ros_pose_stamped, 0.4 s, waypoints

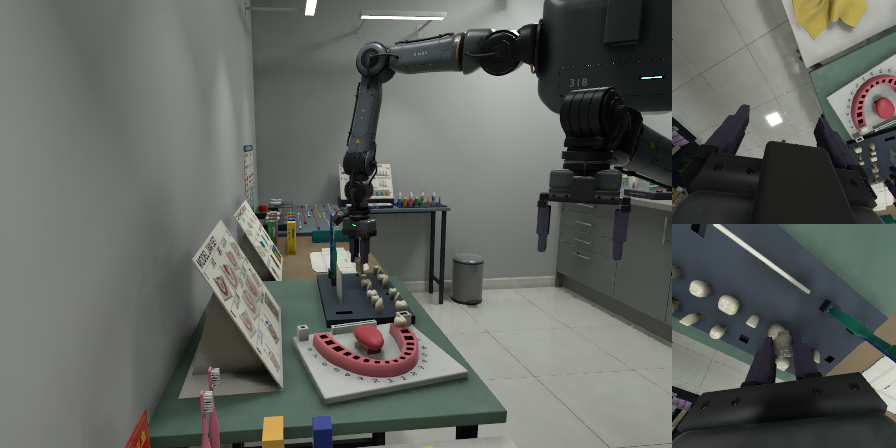R 92 -619 118, -1 1 -100, -18 -98 -1, 26. L 462 -33 299, 0 0 -100, 0 -100 0, 94. Base. Camera 1256 -13 467, -85 -50 -18, -51 86 -1
right_pose: {position: {x: 0.0920, y: -0.6189, z: 0.1185}, orientation: {x: -0.996, y: 0.089, z: 0.004, w: 0.003}}
right_gripper: {position: 0.0262}
left_pose: {position: {x: 0.4621, y: -0.0332, z: 0.2991}, orientation: {x: -1.000, y: 0.000, z: 0.000, w: 0.000}}
left_gripper: {position: 0.0940}
base: {forward: 0.0000, left: 0.0000, turn_left: 0.000}

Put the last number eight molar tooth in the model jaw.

right_pose: {position: {x: 0.1673, y: -0.5773, z: 0.1159}, orientation: {x: -0.952, y: 0.305, z: 0.003, w: 0.003}}
right_gripper: {position: 0.0002}
left_pose: {position: {x: 0.4621, y: -0.0331, z: 0.2991}, orientation: {x: -1.000, y: 0.000, z: 0.000, w: 0.000}}
